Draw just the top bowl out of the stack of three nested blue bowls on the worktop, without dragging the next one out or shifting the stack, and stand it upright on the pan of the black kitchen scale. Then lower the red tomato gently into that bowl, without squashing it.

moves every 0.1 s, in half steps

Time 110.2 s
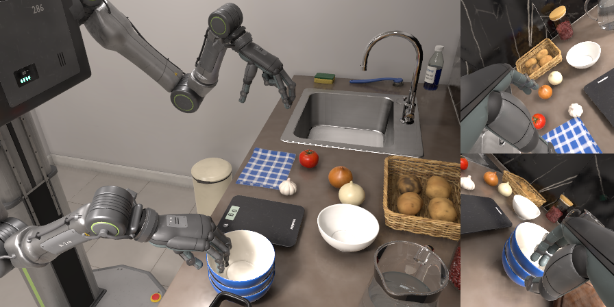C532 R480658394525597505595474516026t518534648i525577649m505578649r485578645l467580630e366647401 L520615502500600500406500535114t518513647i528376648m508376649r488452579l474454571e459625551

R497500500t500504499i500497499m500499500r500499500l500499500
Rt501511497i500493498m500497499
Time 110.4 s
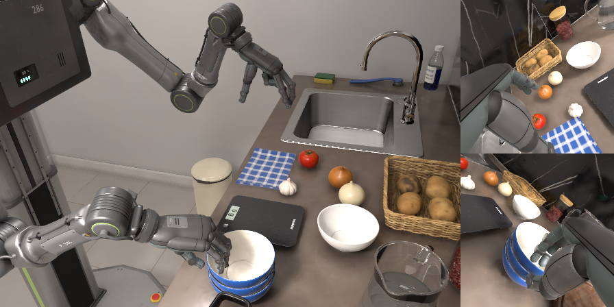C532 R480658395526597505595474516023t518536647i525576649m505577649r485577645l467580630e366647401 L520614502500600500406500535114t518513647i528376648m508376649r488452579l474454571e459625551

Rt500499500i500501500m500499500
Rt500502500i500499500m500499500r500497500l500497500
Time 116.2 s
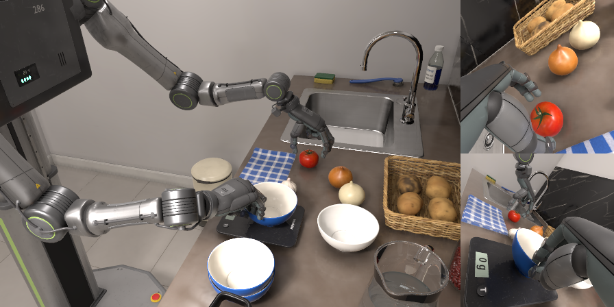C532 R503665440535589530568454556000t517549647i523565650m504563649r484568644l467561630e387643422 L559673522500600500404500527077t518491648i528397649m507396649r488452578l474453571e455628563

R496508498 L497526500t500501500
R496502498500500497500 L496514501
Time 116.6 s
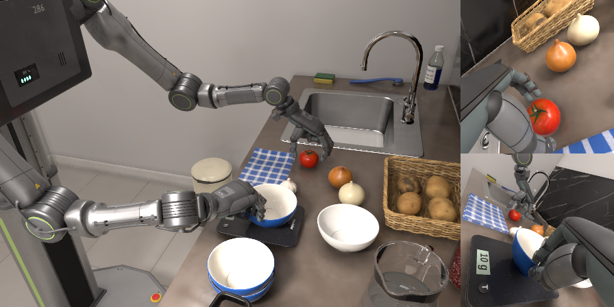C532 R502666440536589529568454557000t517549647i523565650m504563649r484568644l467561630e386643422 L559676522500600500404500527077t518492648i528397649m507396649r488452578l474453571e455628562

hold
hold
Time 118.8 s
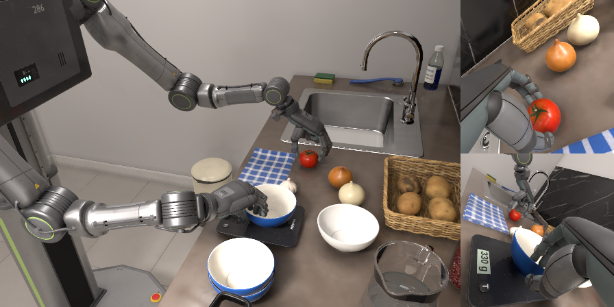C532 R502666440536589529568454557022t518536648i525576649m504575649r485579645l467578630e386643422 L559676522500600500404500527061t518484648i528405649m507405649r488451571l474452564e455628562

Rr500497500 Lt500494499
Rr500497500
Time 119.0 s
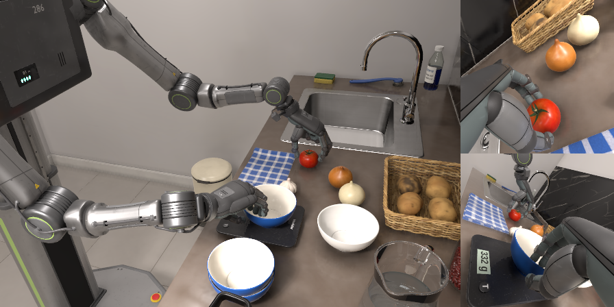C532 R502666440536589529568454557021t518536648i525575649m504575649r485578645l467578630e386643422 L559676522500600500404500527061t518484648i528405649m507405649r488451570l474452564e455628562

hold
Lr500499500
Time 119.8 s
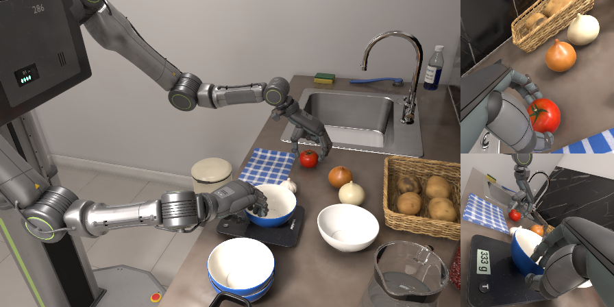C532 R502666440536589529568454557021t518536648i525575649m504575649r485576645l467578630e386643422 L559676522500600500404500527060t518483648i528405649m507405649r488450570l474452564e455628562

R492472494 L496466498
R487446488 L491436487500502500500
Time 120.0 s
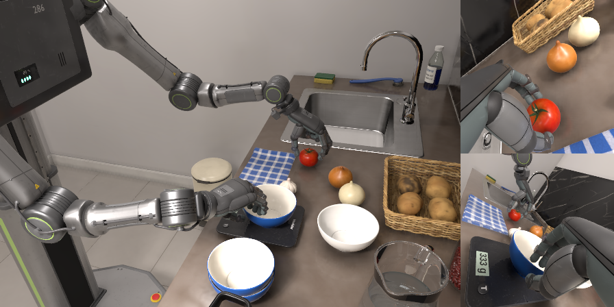C532 R502663440536589529568454557021t518536648i525575649m504575649r485576645l467578630e386643422 L558673522500600500404500527060t518483648i528405649m507405649r488450570l474452564e455628563

R479426479499504501500 L481414469500506500500
R467414460498512504500 L463412440500512500500
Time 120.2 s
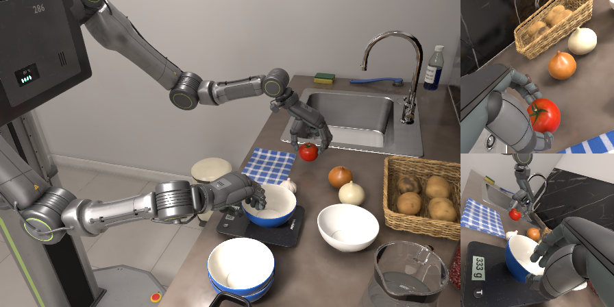C532 R500657438536589528569454556021t518536648i525575649m504575649r485576645l467578630e386643421 L557666519500600500404500528060t518483648i528405649m507405649r488450570l474452564e455628563

R457416439497520508500 L447426413500518500500
R448434420496528511500 L434444393500522500500
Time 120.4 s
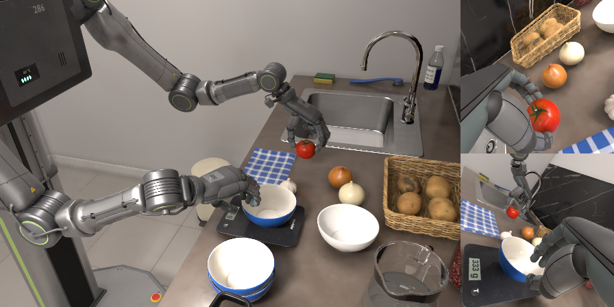C532 R497650432535590525574457552021t518536648i525575649m504575649r485576645l467578630e384644419 L552660512501600500406501534060t518483648i528405649m507405649r488450570l474452564e455628560

R445454407495534512500 L431456385500526500500
R444472400493536514500 L429464384500526500500
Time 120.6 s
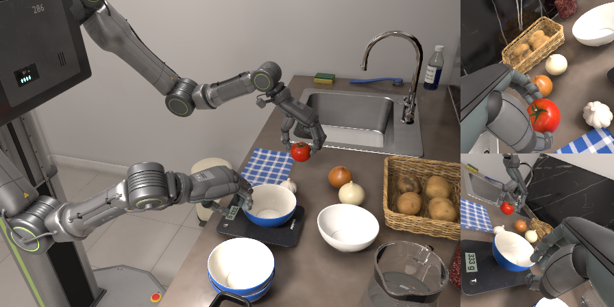C532 R492646424534592521580460544021t518536648i525575649m504575649r485576645l467578630e382645415 L547657502501600500409501541060t518483648i528405649m507405649r488450570l474452564e453630554

R445480399492538515500 L429466384500528503500
R447482398492538515500 L428468385500528503500
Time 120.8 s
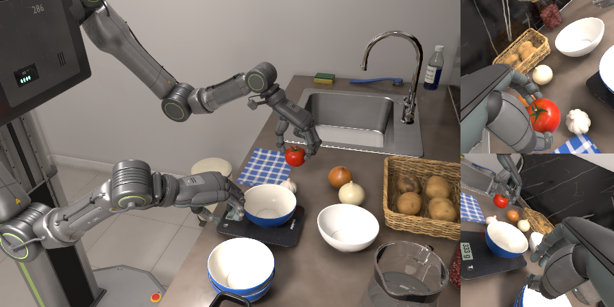C532 R487645415532594515586465536021t518536648i525575649m504575649r485576645l467578630e378645410 L541654492500600500412500548060t518483648i528405649m507405649r488450570l474452564e451632548

R447484398492538515500 L429470387500530503500
R448488402493534514500 L428476385500530500500
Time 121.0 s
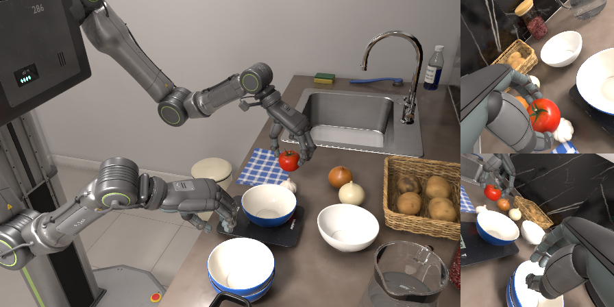C532 R483644406529595510591469527021t518536648i525575649m504575649r485576645l467578630e375645405 L535652482500600500417500555060t518483648i528405649m507405649r488450570l474452564e449632541

R452488409494528511500 L429480384500528500500
R462490430497520508500 L428486382500526500500
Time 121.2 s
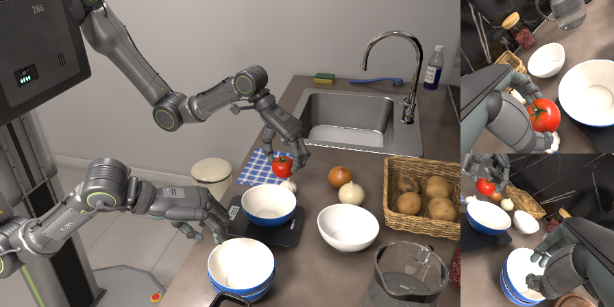C532 R479643398527596506594472520021t518536648i525575649m504575649r485576645l467578630e372645399 L529650472500600500422500562060t518483648i528405649m507405649r488450570l474452564e446633533

R473492452 L428494385499524501500
R484496476 L433512394499520501500
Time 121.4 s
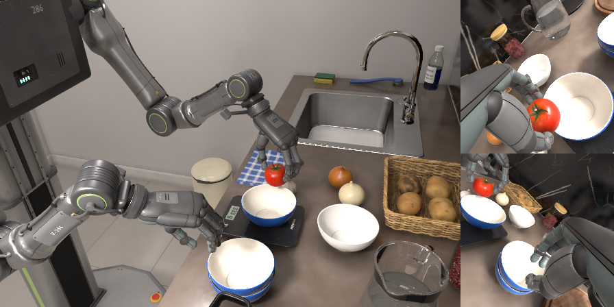C532 R477643394526596505595474517021t518536648i525575649m504575649r485576645l467578630e369644395 L523650462500600500426500568060t518483648i528405649m507405649r488450570l474452564e443633525

R493496493499502501500 L442526407499514501500
L460536437
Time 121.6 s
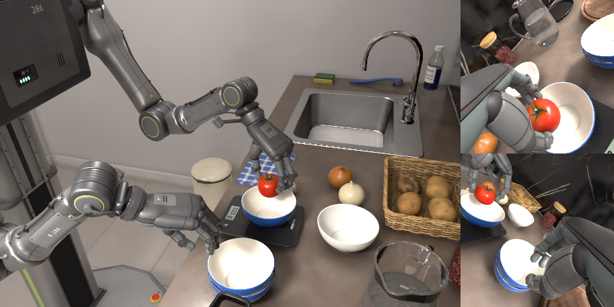C532 R476643393526597505595474516021t518536648i525575649m504575649r485576645l467578630e369644393 L518653454500600500429500570060t518483648i528405649m507405649r488450570l474452564e438633518

L475536466
L489524491
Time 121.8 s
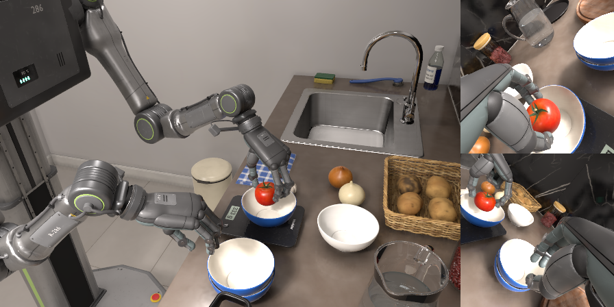C532 R476642393525597505595474516021t518536648i525575649m504575649r485576645l467578630e369644393 L516656451500600500429499571060t518483648i528405649m507405649r488450570l474452564e435633515

L494512500
hold
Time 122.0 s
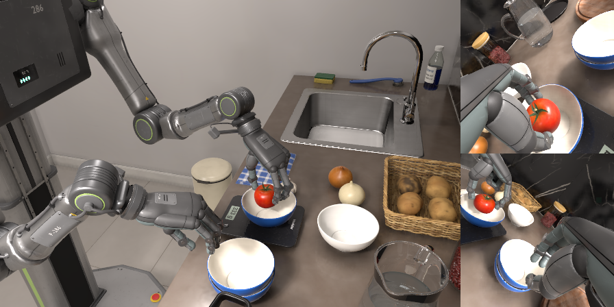C532 R476642394525597504595474516021t518536648i525575649m504575649r485576645l467578630e369644393 L516657451500600500429500571060t518483648i528405649m507405649r488450570l474452564e434634514

hold
hold
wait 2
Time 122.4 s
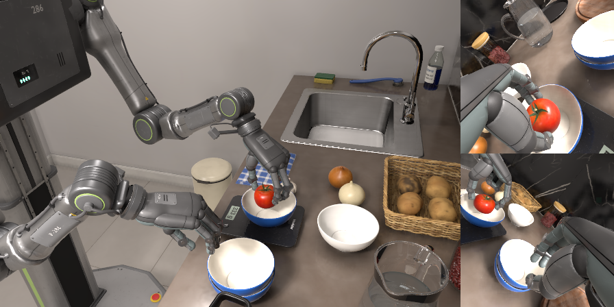C532 R476642393525597504595474516021t518536648i525575649m504575649r485576645l467578630e369644393 L516657451500600500429500571060t518483648i528405649m507405649r488450570l474452564e434634514

R498498504 L500498506
R500500506 L501498507
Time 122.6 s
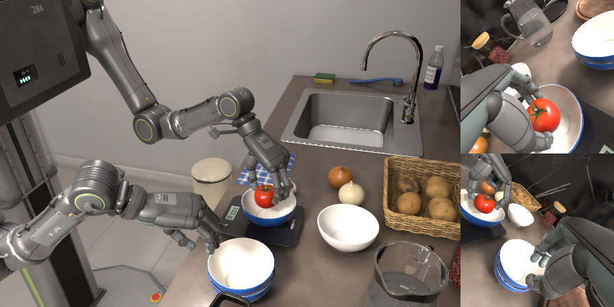C532 R476642394525597504595474516021t518536648i525575649m504575649r485576645l467578630e369644393 L516657451500600500429500571060t518483648i528405649m507405649r488450570l474452564e434634514

hold
hold
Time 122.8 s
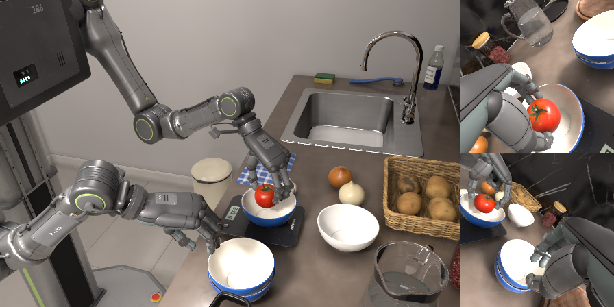C532 R476643394525597504595474516021t518536648i525575649m504575649r485576645l467578630e369644394 L516657451500600500429500571060t518483648i528405649m507405649r488450570l474452564e434634515

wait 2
L499508501
L499520501
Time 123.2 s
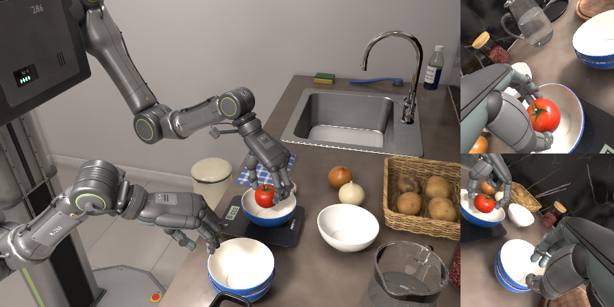C532 R476643394525597504595474516021t518536648i525575649m504575649r485576645l467578630e369644394 L517658451500600500429500571060t518483648i528405649m507405649r488450570l474452564e434634515

L500540503
L500550503
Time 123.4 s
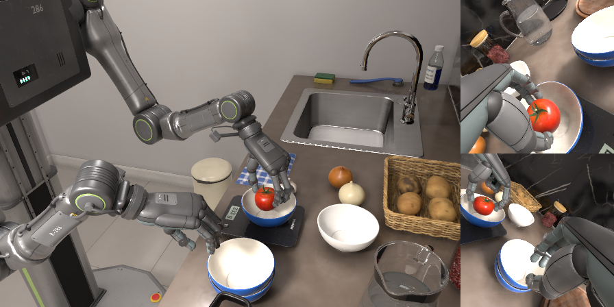C532 R476643394525597504595474516021t518536648i525575649m504575649r485576645l467578630e369644394 L517661451500600500429500571060t518483648i528405649m507405649r488450570l474452564e434635515

L500548503
L499534501
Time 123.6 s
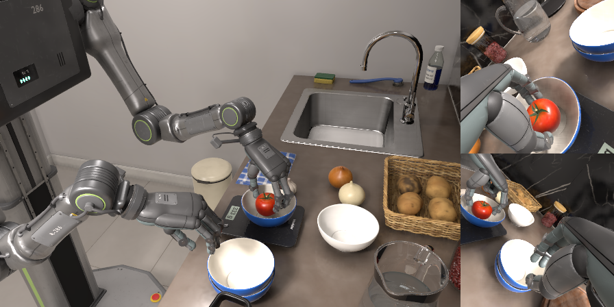C532 R476643394525597504595474516021t518536648i525575649m504575649r485576645l467578630e369644394 L517664451499600500429499571060t518483648i528405649m507405649r488450570l474452564e433635516

L497522503
L497514503
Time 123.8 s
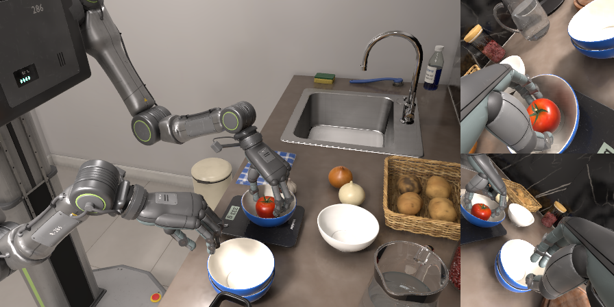C532 R477643394525597504595474516021t518536648i525575649m504575649r485576645l467578630e369644394 L517668451499600500429500571060t518483648i528405649m507405649r488450570l474452564e432636516

L497510503
hold
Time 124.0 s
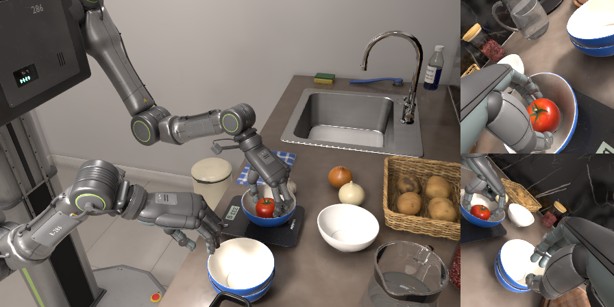C532 R476643394525597504595474516021t518536648i525575649m504575649r485576645l467578630e369644394 L517669451499600500429500571060t518483648i528405649m507405649r488450570l474452564e432636516

hold
hold
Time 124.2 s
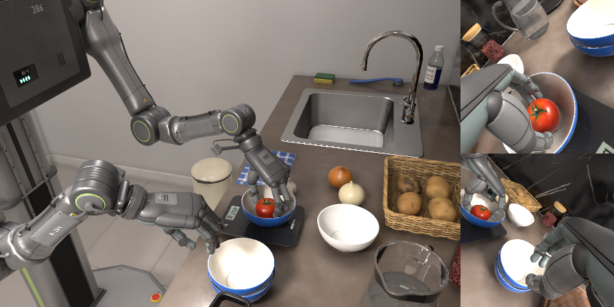C532 R476643394525597504595474516021t518536648i525575649m504575649r485576645l467578630e369644394 L517669451500600500429500571060t518483648i528405649m507405649r488450570l474452564e432636516

Lt501495500m500502500
Lt500498500i500501500m500499500r500500502l501500502
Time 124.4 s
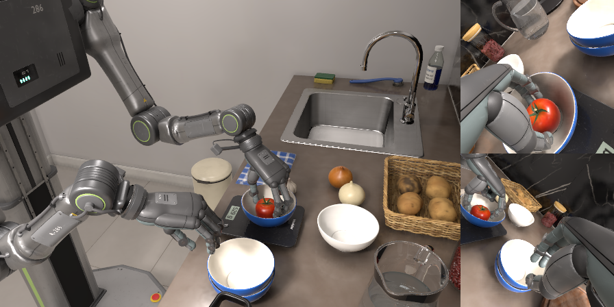C532 R476643394525597504595474516021t518536648i525575649m504575649r485576645l467578630e369644394 L517669451500600500429500571060t518483648i528405649m507405649r488450570l474452564e432636516

Lt500502500i500497500m500497500r500499504l500500504
Lt500503500i500496500m500496500r500502507
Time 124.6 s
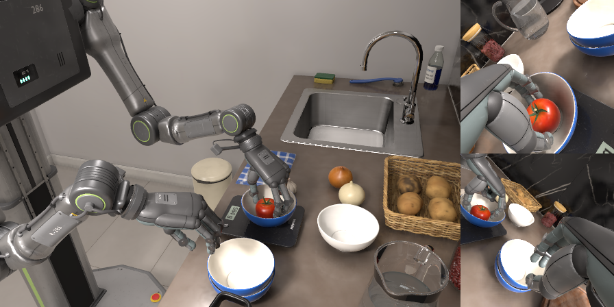C532 R476643394525597504595474516021t518536648i525575649m504575649r485576645l467578630e369644394 L517669451500600500429500571062t517484648i528404649m508404649r488450572l474452566e432636516

Lt501504500r500502506l500500503
Ll500500502
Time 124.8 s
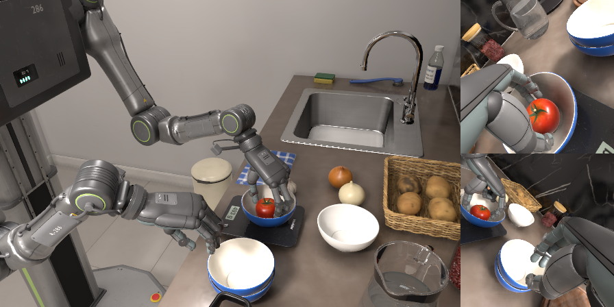C532 R476643394525597504595474516021t518536648i525575649m504575649r485576645l467578630e369644394 L517669451500600500429500571067t518486648i528402649m508402649r488452577l474452568e432636516

Lt500501500
Lr500500501
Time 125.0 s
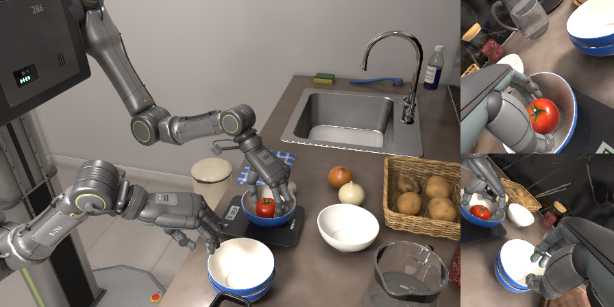C532 R476643394525597504595474516021t518536648i525575649m504575649r485576645l467578630e369644394 L517669451500600500429500571068t518488648i528401649m508401649r488452578l474452569e431636516

Ll501501501
hold
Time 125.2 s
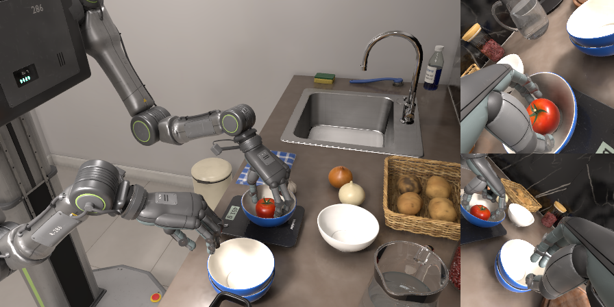C532 R476643394525597504595474516021t518536648i525575649m504575649r485576645l467578630e369644394 L517669451500600500429500571068t518487648i528401649m508401649r488452579l474452569e431636516

hold
L500486503l501501501
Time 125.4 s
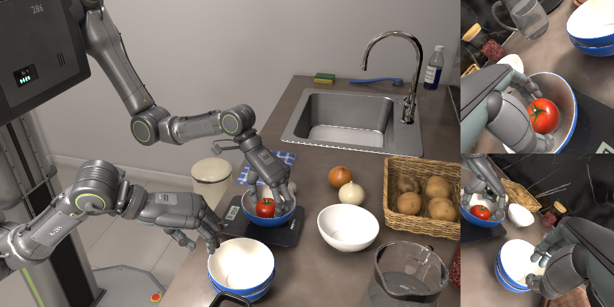C532 R476643394525597504595474516021t518536648i525575649m504575649r485576645l467578630e369644394 L517669451500600500429500571068t518487648i528401649m508401649r488452579l474453570e431636516

L500470503
L500442503
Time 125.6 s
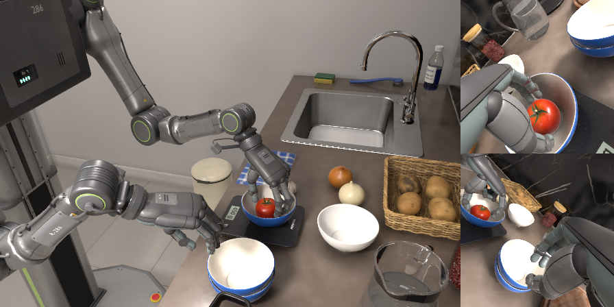C532 R476643394525597504595474516021t518536648i525575649m504575649r485576645l467578630e369644394 L517668451500600500429500571068t518487648i528401649m508401649r488452579l475454571e432636516

L498418504
L499396514
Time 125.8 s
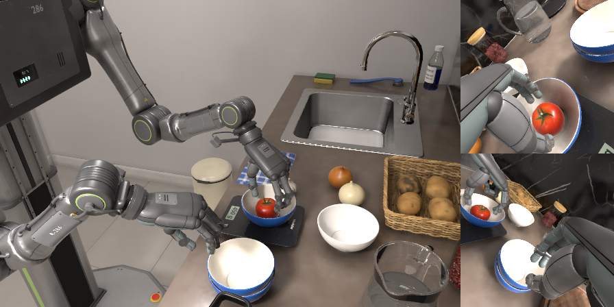C532 R477643394525597504595474516021t518536648i525575649m504575649r485576645l467578630e369644394 L517662451500600500429500571068t518487648i528401649m508401649r488452579l475454571e433635516

L503386527
L505396551500502500500
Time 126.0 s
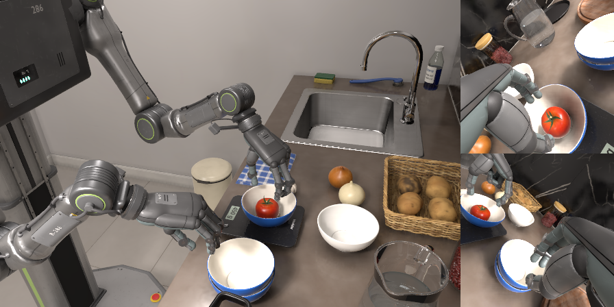C532 R476643394525597505595474516021t518536648i525575649m504575649r485576645l467578630e369644394 L517652453500600500429500571068t518487648i528401649m508401649r488452579l475454571e436633516

L508416573
L508446573
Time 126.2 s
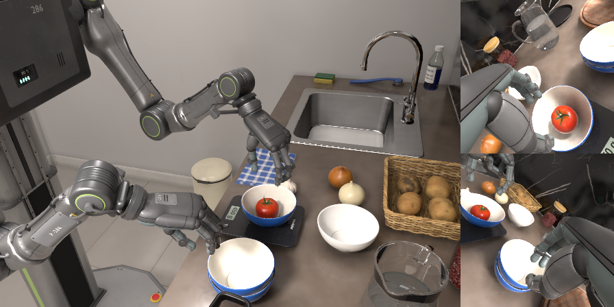C532 R476643394525597505595474516021t518536648i525575649m504575649r485576645l467578630e369644394 L518644458500600500430501571068t518487648i528401649m508401649r488452579l475454571e440632519

L506468558
L502486536
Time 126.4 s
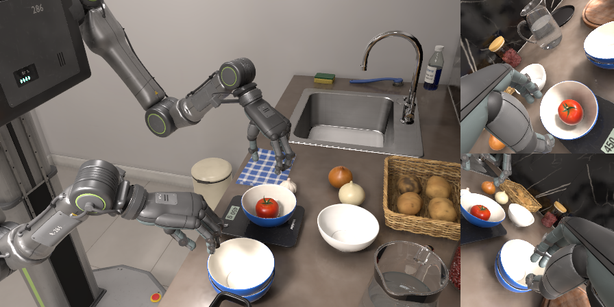C532 R477643394525597505595474516021t518536648i525575649m504575649r485576645l467578630e369644394 L518641463500600499430501571068t518487648i528401649m508401649r488452579l475454571e443632523

hold
hold
